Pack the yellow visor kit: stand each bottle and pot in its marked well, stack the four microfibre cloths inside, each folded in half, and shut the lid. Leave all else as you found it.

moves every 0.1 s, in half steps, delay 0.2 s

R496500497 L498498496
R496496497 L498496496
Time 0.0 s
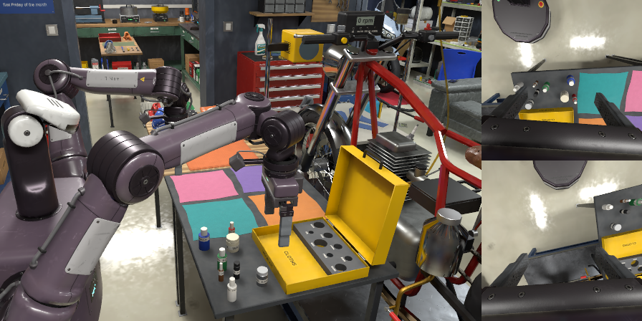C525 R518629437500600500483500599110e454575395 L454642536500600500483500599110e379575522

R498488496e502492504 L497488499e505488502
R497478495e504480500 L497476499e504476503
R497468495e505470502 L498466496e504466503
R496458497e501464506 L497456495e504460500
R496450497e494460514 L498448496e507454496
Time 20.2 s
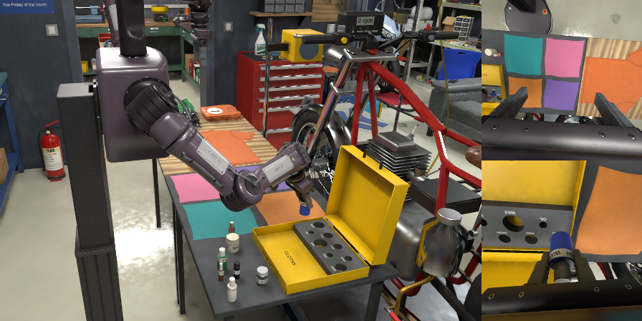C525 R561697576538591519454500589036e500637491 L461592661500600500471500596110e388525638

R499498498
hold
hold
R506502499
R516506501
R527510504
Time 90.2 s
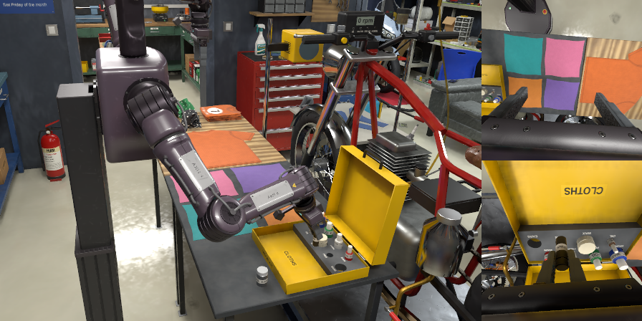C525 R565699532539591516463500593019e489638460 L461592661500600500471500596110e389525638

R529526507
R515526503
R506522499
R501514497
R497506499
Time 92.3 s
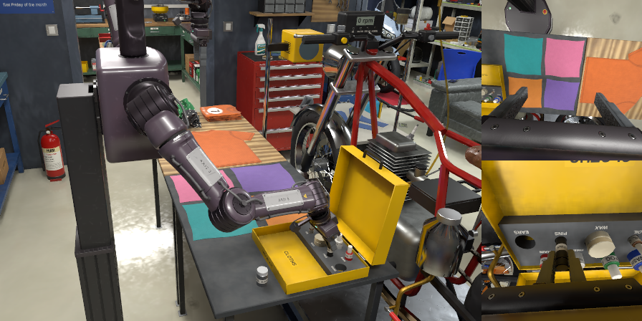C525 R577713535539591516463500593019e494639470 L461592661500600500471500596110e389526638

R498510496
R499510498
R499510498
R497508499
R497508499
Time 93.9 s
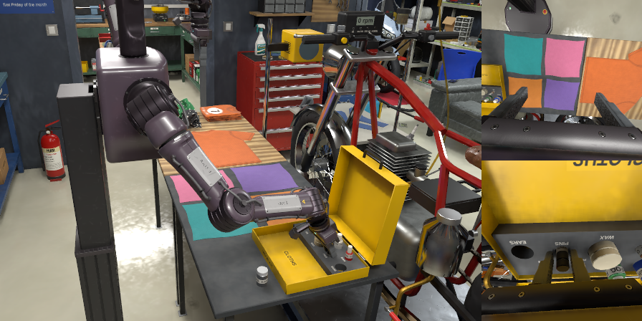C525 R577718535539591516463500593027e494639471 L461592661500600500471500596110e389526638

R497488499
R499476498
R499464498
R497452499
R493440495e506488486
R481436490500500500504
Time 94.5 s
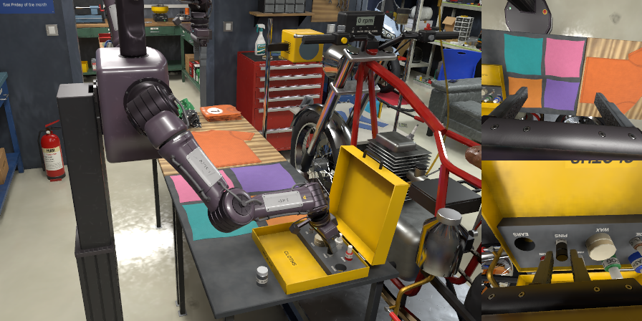C525 R577712535539591516463500593027e494639470 L461592661500600500471500596110e389526638

R457454480
R431478469500502500507
R420494461500504500500
R418500460501504502503
R420502463501504502500
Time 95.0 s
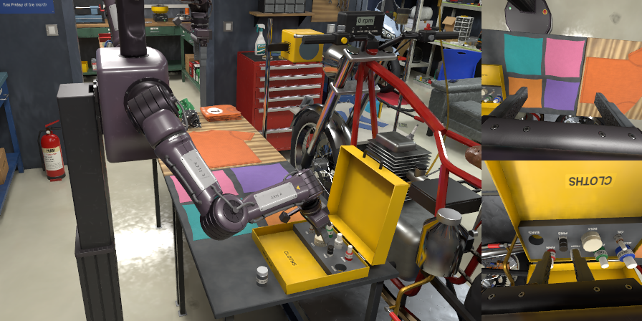C525 R566701530540590515464500593034e489638460 L461592661500600500471500596110e389526638

R420504463500504500503
R420502463e460476442
R420502463500502500504e463468443
R420502463501504502500e462464445
R420502461501504502504
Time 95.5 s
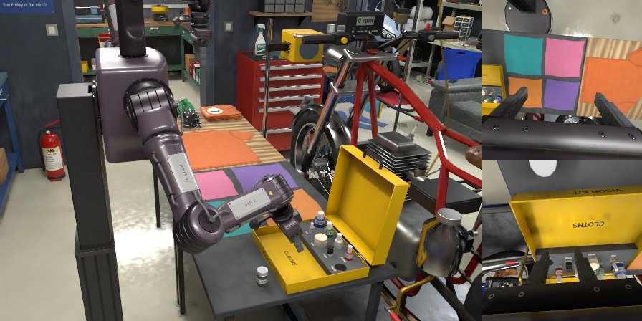C525 R546701520540590514467500594040e476635444 L461592661500600500471500596110e389525638

R424504463500504500500
R429512468
R446528474
R464542483
R479548491
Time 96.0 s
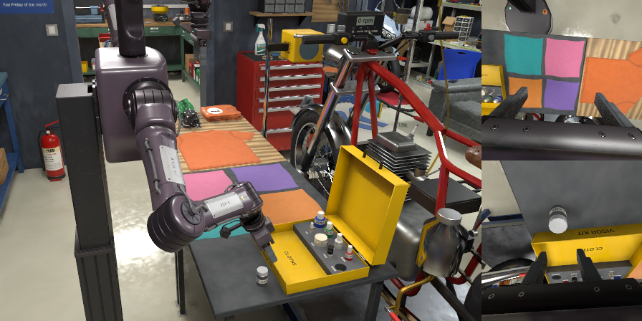C525 R523704509540591513470500595048e467622429 L461592661500600500471500596110e389525638

R492546498
R497540499
R497530499
R497520499
R498514501
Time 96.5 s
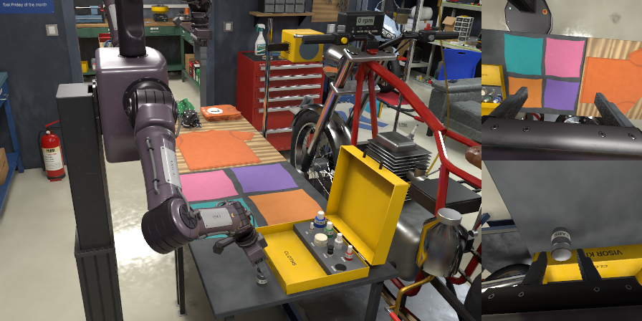C525 R520716508540591513470500595048e464623429 L461592661500600500471500596110e389525638

R499508498
R499502498
hold
hold
hold
R499498498500502500492
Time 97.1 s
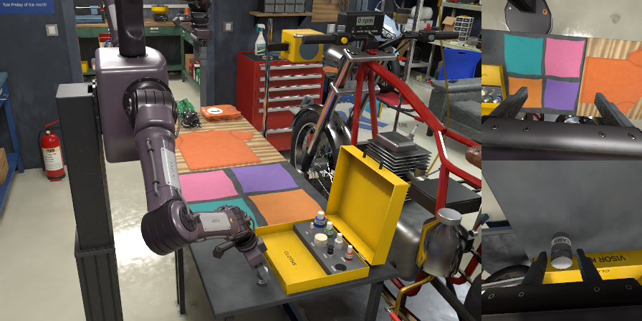C525 R520719508540591513470500595048e463625430 L461592661500600500471500596110e389525638

hold
hold
hold
R498500501500500500492
hold
R497500499500500500492
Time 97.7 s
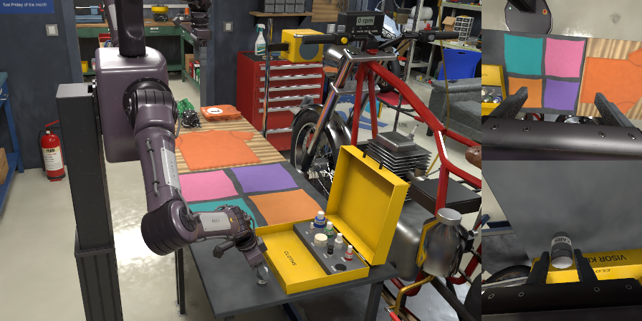C525 R520718508540591513470500596040e463625430 L461592661500600500471500596110e389525638

hold
hold
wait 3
R497488499
R497476499
R502462499
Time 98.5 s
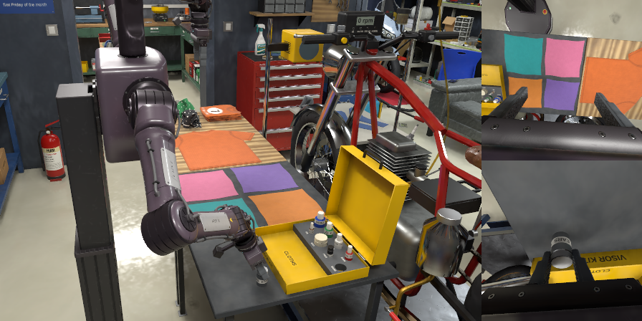C525 R520718508540591512471500596033e463625430 L461592661500600500471500596110e389525638

R503450501
R507436501e517474489
R517432502e519482492
R542446507e520512512
R567466512
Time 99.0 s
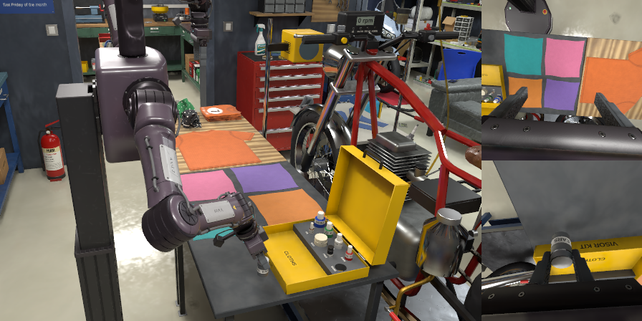C525 R521707508540591513470500596033e465620428 L461592661500600500471500596110e389525638

R583484515
R587494515
R587498515
R584498514
R584498514
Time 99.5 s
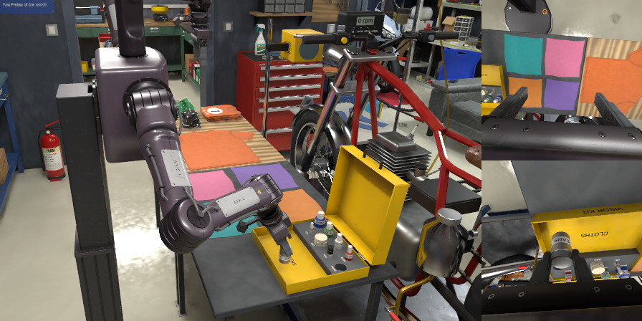C525 R537699511540591512470500596033e472628436 L461592661500600500471500596110e389525638

R584498514
R583498515
R580500514
R572500512
R562500510
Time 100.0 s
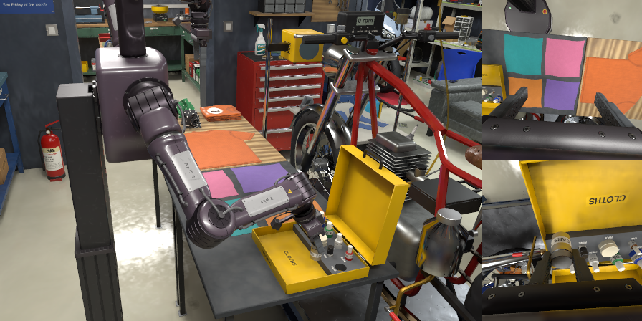C525 R563699516540591512470500596033e484635450 L461592661500600500471500596110e389525638

R552508509
R541516505
R526522502
R514524501
R504520500
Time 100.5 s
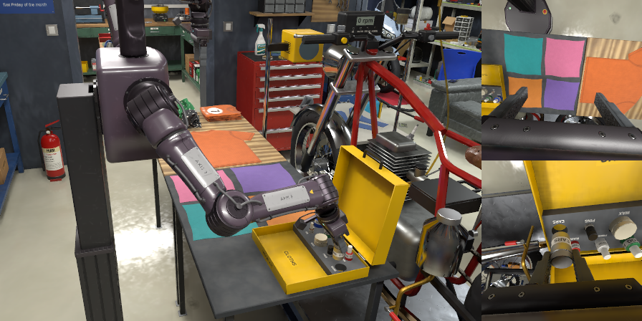C525 R580702519540591512470500596033e493635461 L461592661500600500471500596110e389525638

R500514500
R497508499
hold
hold
hold
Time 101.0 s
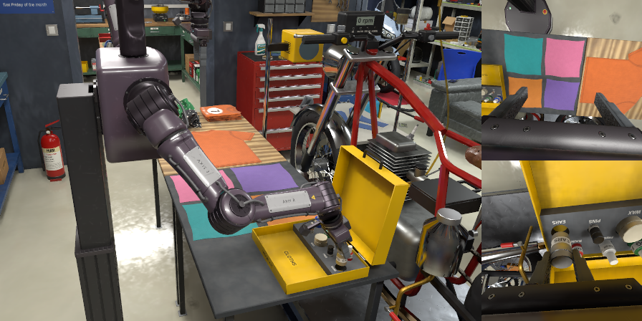C525 R583707519540591512471500596033e494636463 L461592661500600500471500596110e389526638

R499502498
R499508498
R499510498
R498510496
R498508496
R497508499
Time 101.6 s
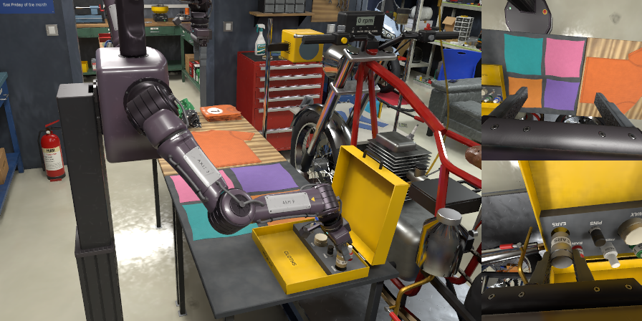C525 R583709519540591512470500596033e494636463 L461592661500600500471500596110e389525638

R497510499
R497510499
R497510499
R497510499
R497510499
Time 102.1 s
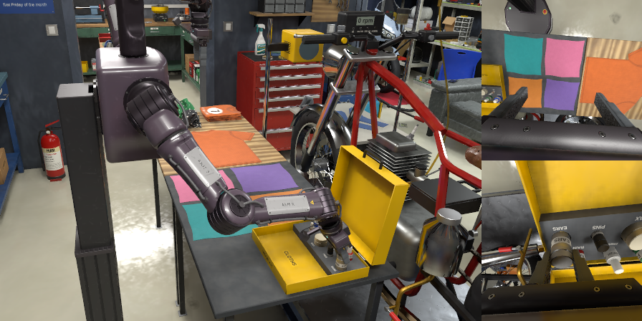C525 R583712519540591512471500596033e493636464 L461592661500600500471500596110e389525638

R498508501
R500508500
R499508498
R496510497
R497510499
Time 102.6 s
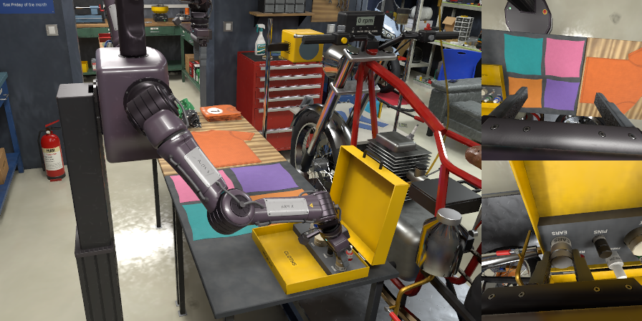C525 R583715519540591512470500596033e493637465 L461592661500600500471500596110e389525638

R499508498
R499506498
R497504499
hold
hold
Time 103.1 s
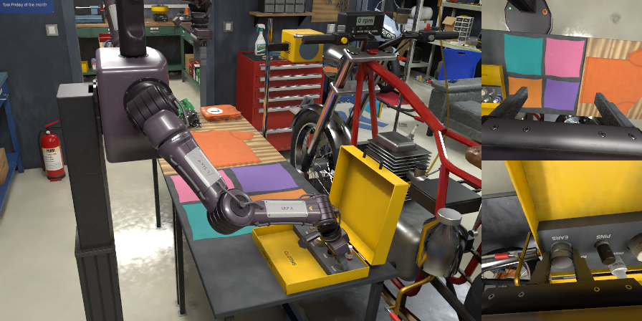C525 R583718519540591512471500596033e493637466 L461592661500600500471500596110e389525638

hold
R497500499500498500510
R497500499500498500506
hold
R499500498
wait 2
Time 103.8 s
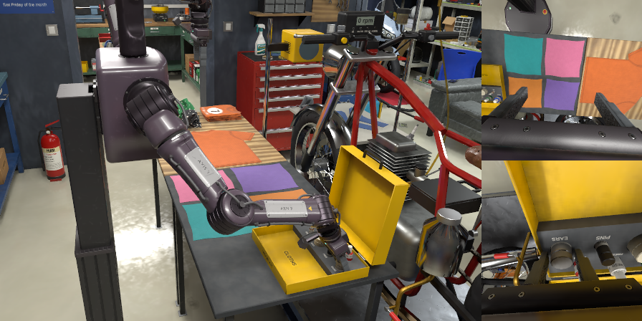C525 R583718519540591513470500595042e493637466 L461592661500600500471500596110e389525638

hold
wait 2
R497488499
R497474499e505492493
R498460496e508488489
R496448497
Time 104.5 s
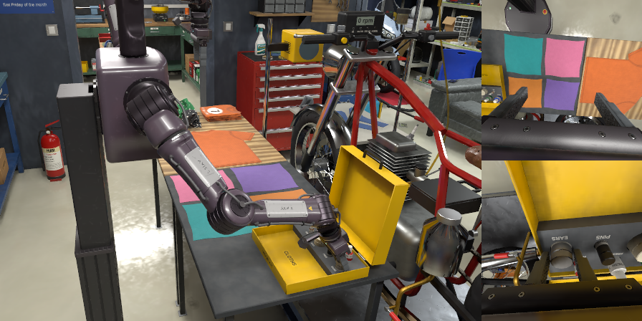C525 R583717519540591513470500595039e493637465 L461592661500600500471500596110e389525638

R491434500
R483426502
R468442508498494501500
R451466515496486502500
R438486519494476506500
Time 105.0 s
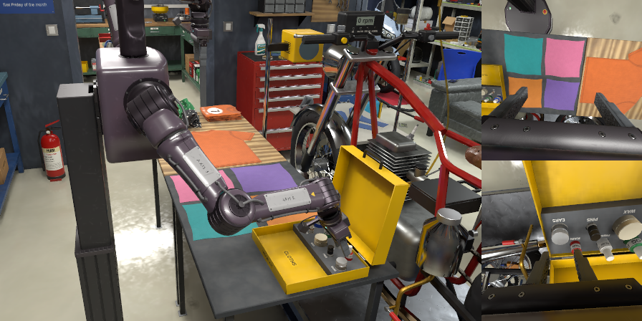C525 R582704519540591513470500595039e493635461 L461592661500600500471500596110e389526638

R433498522492470506503
R423504525490468507500
R417504528489468506500
R414504530491468505500
R414504530492468506500
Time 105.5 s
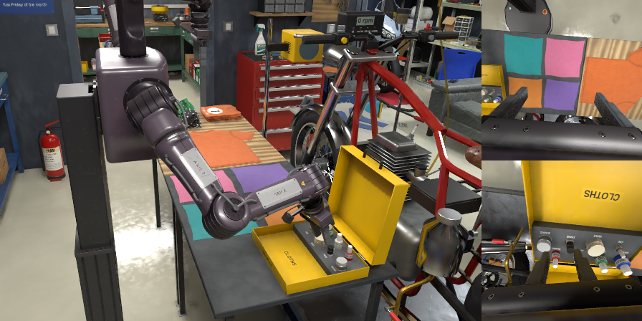C525 R564698525533593515449504586039e491635457 L461592661500600500471500596110e389526638

R415504527490468507500
R416506529490468507500e504500507
R416504529492468506500e517486502
R416504529492468506503e530474500
R415504527490468507500e538472507
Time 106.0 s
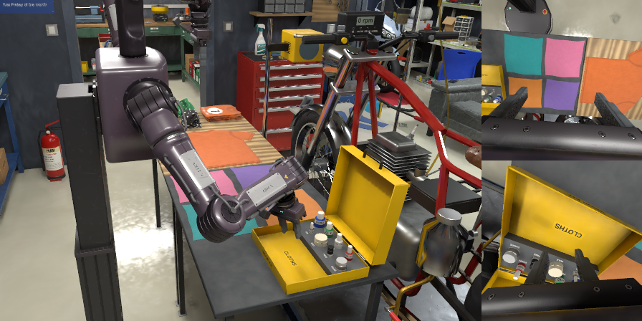C525 R543699532525596516427508568042e488636457 L461592661500600500471500596110e389525638

R416504524489468506504e540472515
R415504527492468506500e539472522
R415502527492468506505e541474530
R415502527490468507500e543474543
R416504524490468507506e543474552
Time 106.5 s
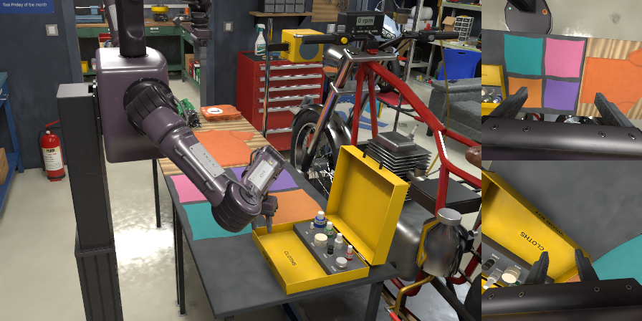C525 R517700541514598513408508539042e498629459 L461592661500600500471500596110e389525638

R418504525491468505500e539478556
R420504524491470505500e534482564
R428502522492472506500e530480565
R435502519492474506500e527478565
R442502515494478506500e521480561
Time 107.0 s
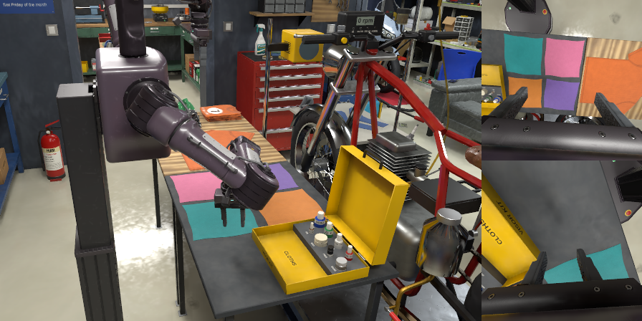C525 R495702549506600507401505509048e508623473 L461592661500600500471500596110e389525638

R450502513495482503500e517482557
R460500510496486502500e513480550
R468500508497488504503e511478542
R476500506497490504500e508482532
R483500502498494501500e504488525
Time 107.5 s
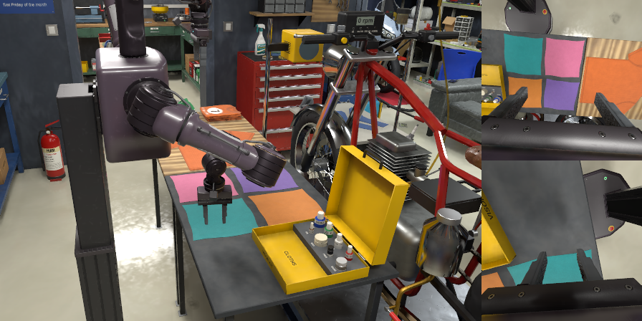C525 R480702553501600502401502489048e514617490 L461592661500600500471500596110e389525638

R489498501
hold
hold
hold
hold
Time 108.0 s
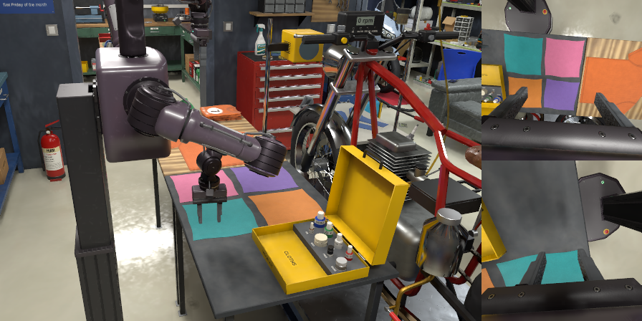C525 R476702554500600500401500484051e515614495 L461592661500600500471500596110e389525638

R499500498
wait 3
L498500496
L502504499500504500500
L504510503500510500500
L505516504499514498500e508510519
L507522505499516498500e507516526
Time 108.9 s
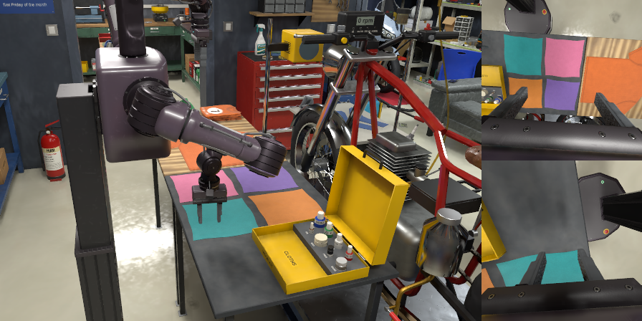C525 R476703554500600500401500484051e515615495 L461592661500600500472500596110e389526638

L511528508501520497500e509520529
L515536508501526497500e511522533
L520542508500530496500e512526536
L523546508499534494500e512532539
L524552507501536493500e511538542
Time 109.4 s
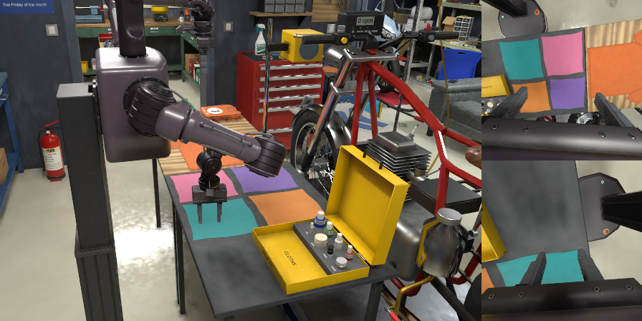C525 R476703555500600500401500484051e515615495 L465601664502600499493501600110e390530645

L527558504502538490500e512544544
L530564502501542488500e513550545
L535568497501544488500e514556547
L539570493501544486500e515564546
L542574489502544483500e512570544
